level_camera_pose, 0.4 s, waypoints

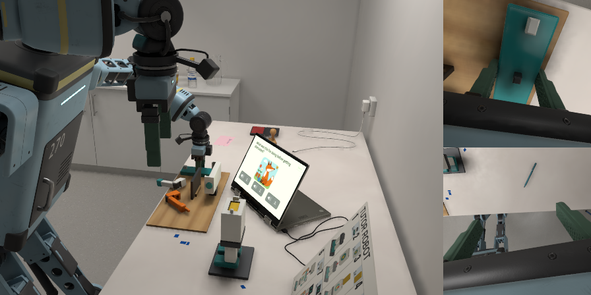R -99 266 647, 0 100 0, -2 0 -100, 110. L -75 736 1509, -1 100 1, 18 0 98, 53. Base. Camera 757, 1 39 92, 100 -1 0
R475566412500600500498500400110 L481684627499600501518500598053 B500500500

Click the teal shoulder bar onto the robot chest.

L482674627499600501518499598043
